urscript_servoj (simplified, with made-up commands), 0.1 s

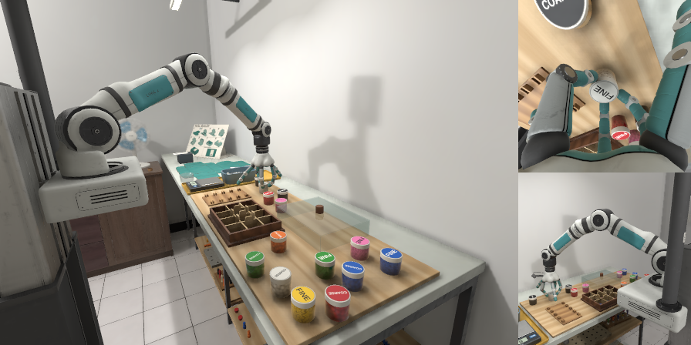R joints -21 57 71 0 52 113, 681 234 918, 1 0 -100, -3 -100 0, 44, tips 0 -30 147, 113 -36 129, 17 24 147, -18 24 146, -112 -37 129. Torso joints 760. Base. Camera 138 -745 1264, 45 85 -25, 88 -48 -4
servoj([-0.3595, 0.9885, 1.2436, 0.0004, 0.9011, 1.9645])
rq_move(184)
set_thumb([0.000, -0.030, 0.147])
set_index([0.113, -0.036, 0.129])
set_middle([0.017, 0.024, 0.147])
set_ring([-0.018, 0.024, 0.146])
set_little([-0.112, -0.037, 0.129])
set_torso([0.760])
set_base([0.000, 0.000, 0.0000])

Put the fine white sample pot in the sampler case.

servoj([-0.3593, 0.9889, 1.2422, 0.0005, 0.9025, 1.9643])
rq_move(212)
set_thumb([0.000, -0.022, 0.143])
set_index([0.110, -0.036, 0.132])
set_middle([0.012, 0.016, 0.144])
set_ring([-0.014, 0.019, 0.144])
set_little([-0.109, -0.035, 0.132])
